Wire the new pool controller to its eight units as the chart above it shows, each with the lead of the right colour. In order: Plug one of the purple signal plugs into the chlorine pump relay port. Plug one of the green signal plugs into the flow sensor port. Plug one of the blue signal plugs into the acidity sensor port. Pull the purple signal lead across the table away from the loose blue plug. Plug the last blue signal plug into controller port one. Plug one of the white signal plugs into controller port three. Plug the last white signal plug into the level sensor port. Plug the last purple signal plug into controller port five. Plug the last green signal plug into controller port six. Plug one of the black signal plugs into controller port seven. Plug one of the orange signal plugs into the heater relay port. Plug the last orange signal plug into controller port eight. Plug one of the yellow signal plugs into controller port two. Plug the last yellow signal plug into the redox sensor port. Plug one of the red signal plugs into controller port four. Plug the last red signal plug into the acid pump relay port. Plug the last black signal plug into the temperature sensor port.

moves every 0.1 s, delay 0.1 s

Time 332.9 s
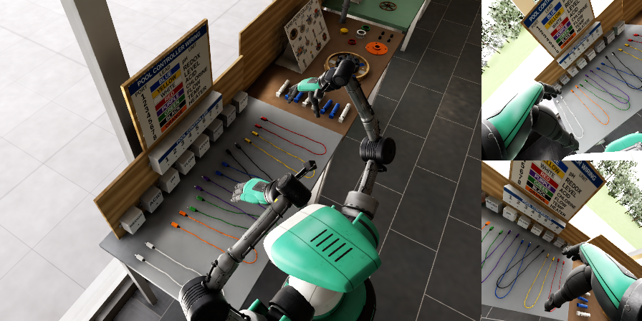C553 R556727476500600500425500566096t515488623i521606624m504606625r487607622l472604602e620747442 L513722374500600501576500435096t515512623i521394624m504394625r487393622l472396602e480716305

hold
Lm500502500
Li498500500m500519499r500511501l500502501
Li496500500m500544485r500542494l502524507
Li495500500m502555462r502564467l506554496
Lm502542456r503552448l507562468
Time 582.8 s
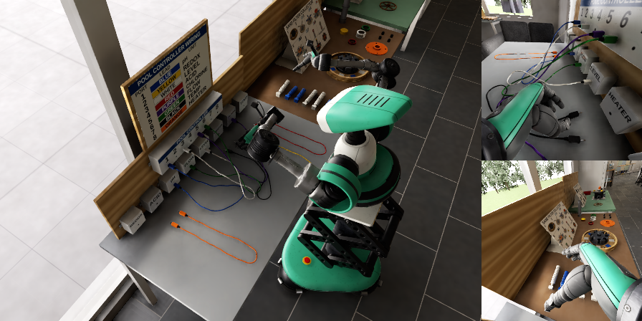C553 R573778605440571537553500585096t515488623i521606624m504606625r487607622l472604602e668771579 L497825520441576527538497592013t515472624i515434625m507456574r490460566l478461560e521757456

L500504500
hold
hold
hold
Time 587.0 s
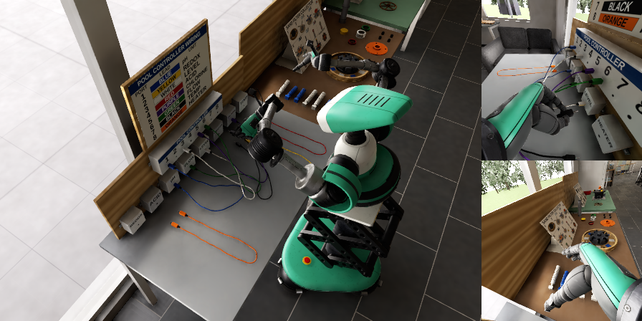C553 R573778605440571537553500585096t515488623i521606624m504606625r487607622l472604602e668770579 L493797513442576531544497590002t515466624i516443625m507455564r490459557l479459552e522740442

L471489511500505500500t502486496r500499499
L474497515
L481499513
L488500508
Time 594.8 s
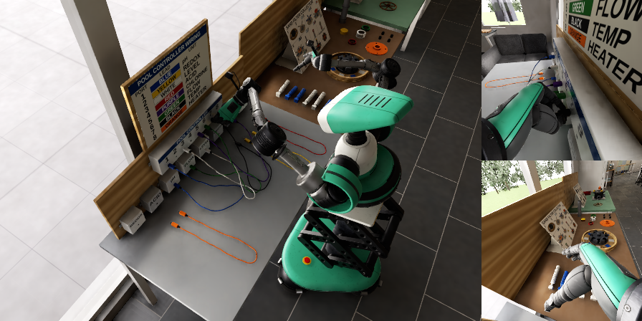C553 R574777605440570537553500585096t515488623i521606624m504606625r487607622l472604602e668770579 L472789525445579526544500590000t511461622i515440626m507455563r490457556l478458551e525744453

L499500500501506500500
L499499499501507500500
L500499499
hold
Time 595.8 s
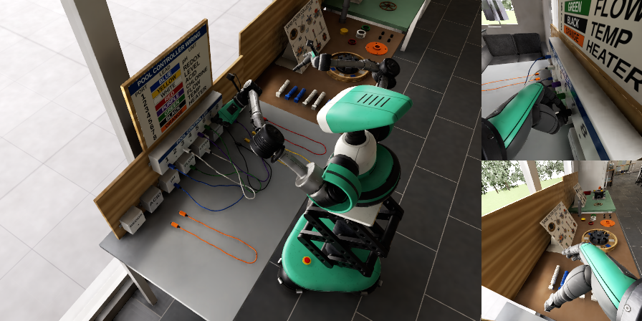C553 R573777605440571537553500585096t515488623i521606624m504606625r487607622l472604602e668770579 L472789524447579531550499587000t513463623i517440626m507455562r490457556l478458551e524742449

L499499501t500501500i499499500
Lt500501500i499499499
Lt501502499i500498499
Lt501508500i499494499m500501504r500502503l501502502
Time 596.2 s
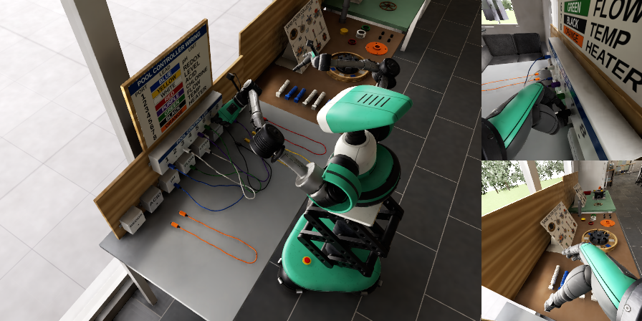C553 R573778605440571537553500585096t515488623i521606624m504606625r487607622l472604602e668770579 L472789524447579531550499587004t512465624i515438626m507455562r490457556l478458551e524742449

Lt502507501r500501503l500501503
Li500497499m499501508r500502507l501502506
Lm499500505r500500504l500500504
Li500501500r500501503l500500502
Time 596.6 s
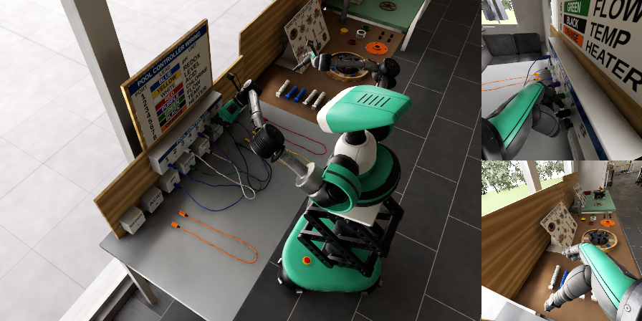C553 R573778605440571537553500585096t515488623i521606624m504606625r487607622l472604602e668770579 L472789524447579531550499587013t514473624i515433625m506457569r490459561l478460555e524742449

L501499499t501500500m500500502r500500502l500500502
L503496498m500500502r500500502
L505492496m500500502r500500502
L511486492m500500502r500500502l501500501
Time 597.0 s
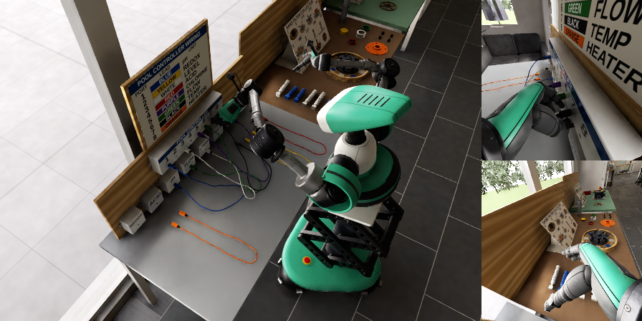C553 R573778605440571537553500585096t515488623i521606624m504606625r487607622l472604602e668770579 L473788524447579531550499586013t515473624i515433626m506457571r490459564l478460558e524742448

L518481488m500500502l501500501
L526482484r500501501
L530487481m500499502r500501501l500501501e504483481
L526492483
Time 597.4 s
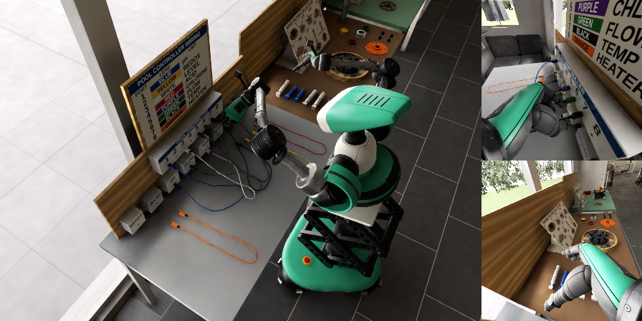C553 R573778605440571537553500585096t515488623i521606624m504606625r487607622l472604602e668770579 L481781519447579532550499586013t515473624i515433626m506457573r490459566l479460559e524737443

L518495488
L509498494
hold
L501500500
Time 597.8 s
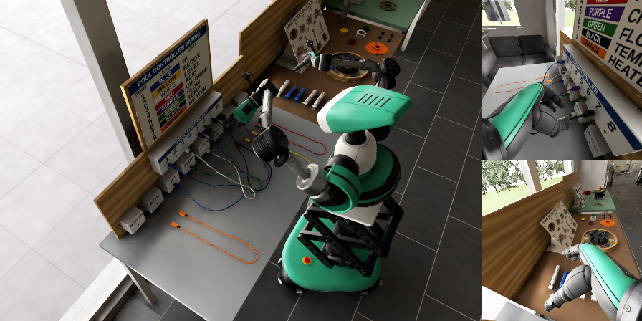C553 R573778605440571537553500585096t515488623i521606624m504606625r487607622l472604602e668770579 L488779514447579532550499586013t515473624i515433625m506456574r490460566l478461560e525733438

hold
hold
hold
L501501490t500496500i500505500
L502502479t500495500
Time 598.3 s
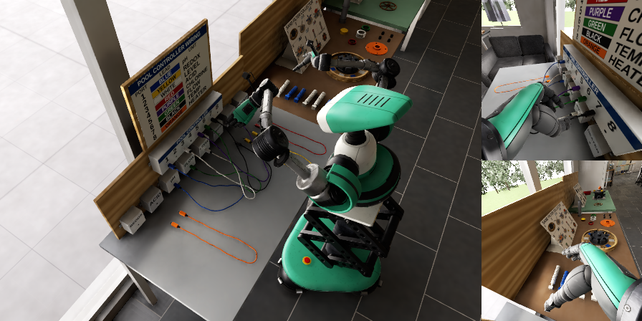C553 R573778605440571537553500585096t515488623i521606624m504606625r487607622l472604602e668770579 L488780514447579531550499586013t515473624i515433625m506456574r490460566l478461560e525733438

L503504464i501506500
L503506453t500496500i501506500
L498506447501499500500t500496500i501506500
L492507447t500496500i501506500
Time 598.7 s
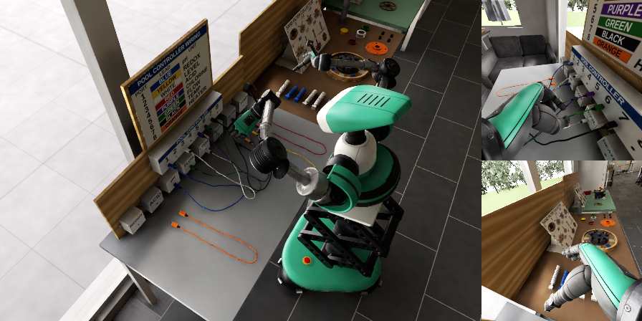C553 R573778605440571537552500585096t515488623i521606624m504606625r487607622l472604602e668771579 L489781498447578532550499586004t515467624i516441626m506456574r490460566l478461560e523732425

L484508450500499500500t500496500i501506500
L477509453500499501500t500496500i501506500e500511453
L474508455t500496500
L473507456500499500500t500496500i500503499e500524455
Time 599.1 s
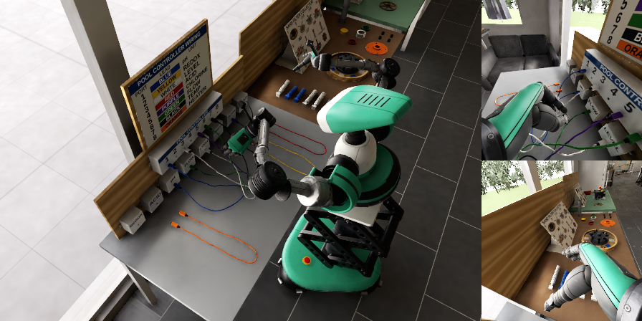C553 R573778605440571537552500585096t515488623i521606624m504606625r487607622l472604602e668770579 L482784479446578532550499587000t515463624i517447626m506456574r490460566l478461560e522736403

L473508456500499500500t500495500e500532456
L472509456t500495498i500506498m500500499e502536457
L472508457501499501500t500493497i501509497m500500497r500500497l501500497e506537459
L472507456t500496498i501506498e509539463
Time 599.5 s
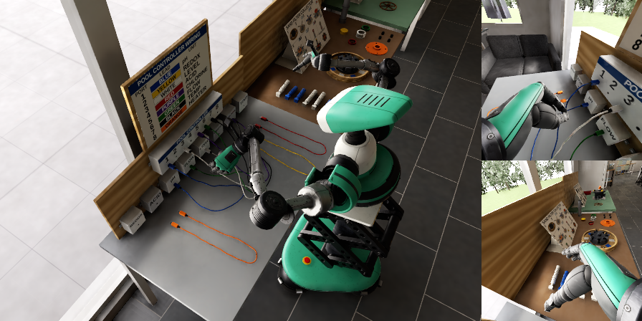C553 R573777605440571537553500585096t515488623i521606624m504606625r487607622l472604602e668771579 L469788458445577532549499587000t515460624i517448626m506456574r490460566l478461560e522748384

L472509456501499501500m500500497r500500497
L472512458m500500497r500500497l500499498
L475522464501499501500m500500497r500499498
L478533471r500499498
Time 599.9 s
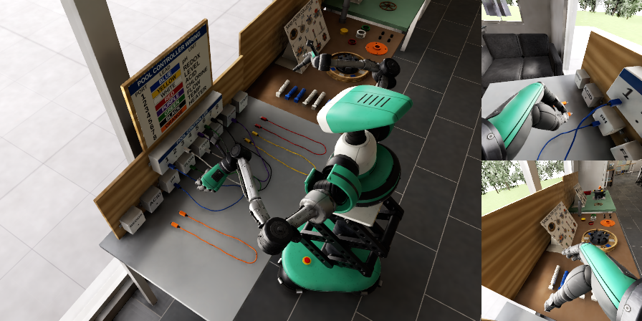C553 R573777605440571537553500585096t515488623i521606624m504606625r487607622l472604602e668770579 L457792439444576532548498588000t515460624i517449625m506456570r490460562l479461556e528763369

L484543483500499501500t501496499i501504499
L490549493
L495550500
L497545503e495507505
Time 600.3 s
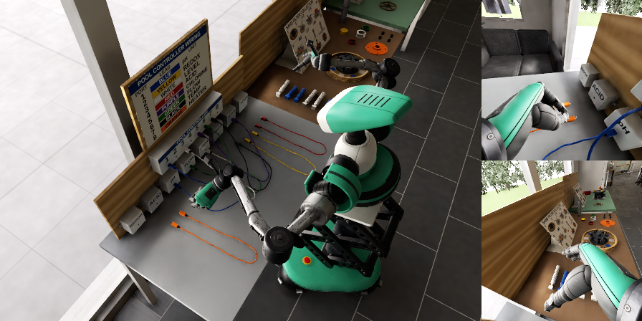C553 R573778605440571537553500585096t515488623i521606624m504606625r487607622l472604602e668770579 L450811432443576531547499588000t515460624i517449626m506456569r490459561l479460555e530771365

L499537502
L499530501t500496499
L500520500
L501513500
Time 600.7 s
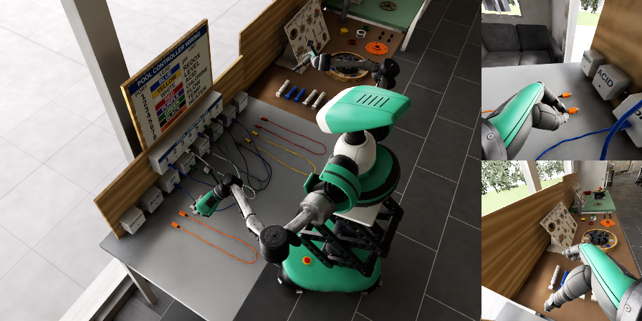C553 R573777605440571537553500585096t515488623i521606624m504606625r487607622l472604602e668771579 L449827433443576531547499588000t515461624i517449625m506456569r490459561l479460555e528773367

L501506500
Lt500496498
hold
hold
L496501499t500497499i500503499
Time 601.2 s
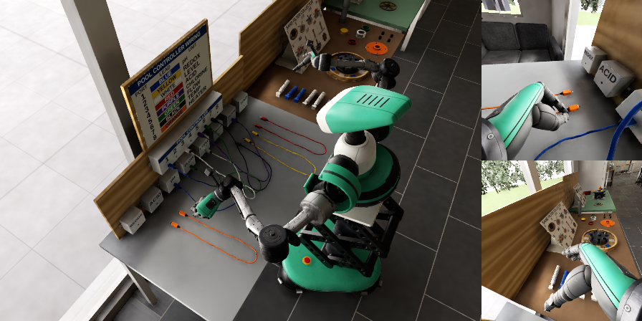C553 R573778605440571537553500585096t515488623i521606624m504606625r487607622l472604602e668771579 L449829433443576531547499588000t515461624i517450625m506456569r490459561l479460555e527774368

L492503499t500501499i500498500m500500501r500500501
L490504499t500508500i499488501m500500504r500500502l500500502
L489504498t500512500i498480501m500500505r500502503l501501503
L489504498i498485500m500500504r500501503
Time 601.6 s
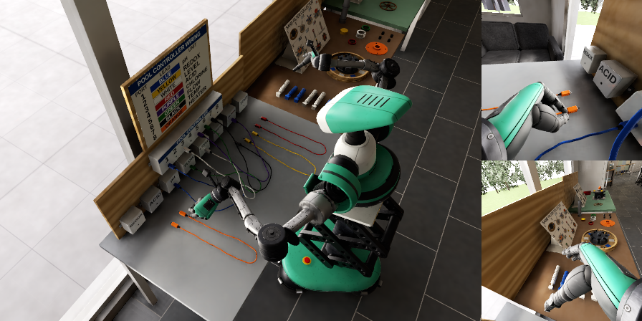C553 R573778605440571537553500585096t515488623i521606624m504606625r487607622l472604602e668771579 L447830433443576531547499588000t515463623i517447626m506456570r490459562l479460556e526773369

L490504498500499501500r500500502l500500502
L490504498m500500501r500500502
L490505498r500500502l500500501e498504503
L491506498r500500501
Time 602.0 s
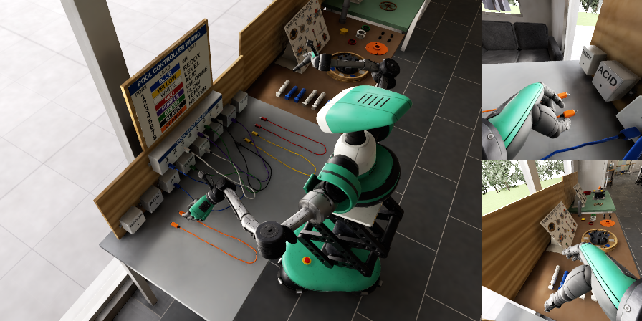C553 R573778605440571537553500585096t515488623i521606624m504606625r487607622l472604602e668771579 L442832432442576531546499589014t515473624i515432626m506456574r490460565l479461559e525773371

L493508498
L495510500
L497511500
L499511500
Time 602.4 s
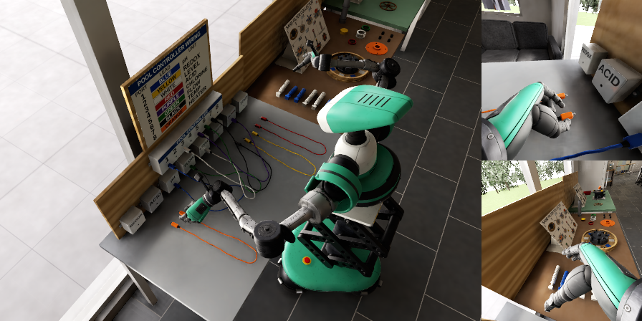C553 R573778605440571537553500585096t515488623i521606624m504606625r487607622l472604602e668770579 L439836432442576531546499589015t515474624i515432626m506456574r490460566l479461559e523774372

L500509500
L500504500t500499500
hold
Lt500496499i500504499
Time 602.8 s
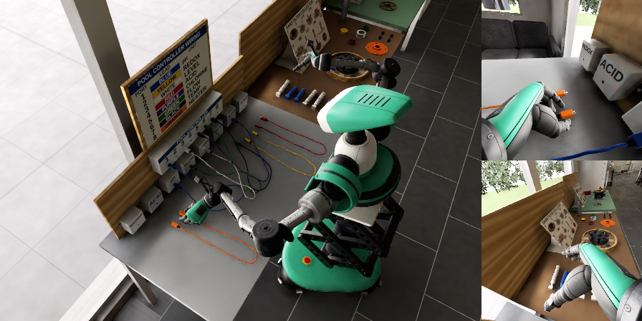C553 R574777605440571537553500585096t515488623i521606624m504606625r487607622l472604602e668770579 L438839432442575531546499589014t515473624i515433625m506456574r490460566l479461559e523775373

Lt501490498i501511497m500500497r500500498l500499498
Lt501485496i502516495r500500497l501500497
L500500500m500500497l501500497
L500497500i501509498m500500497r500500497l501499497
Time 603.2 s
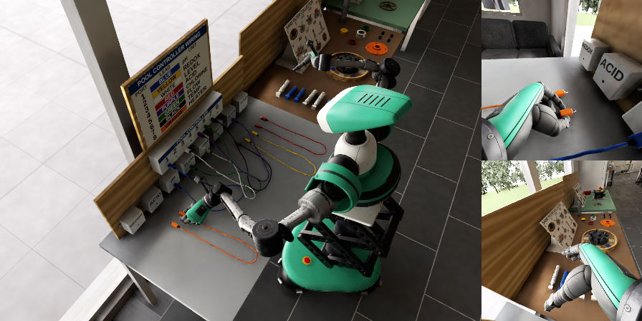C553 R573778605440571537553500585096t515488623i521606624m504606625r487607622l472604602e668770579 L438839432442575531546499589003t516466623i516441623m506456572r490460564l479461558e523775373

Lt500494499i501506499m500500497r500500497l501500498
Lt500499500i500502500m500500497l500500498
Lt500500501i500501500m500500497r500500497l500500498
Lt500497500i500503500m500500497l500500498
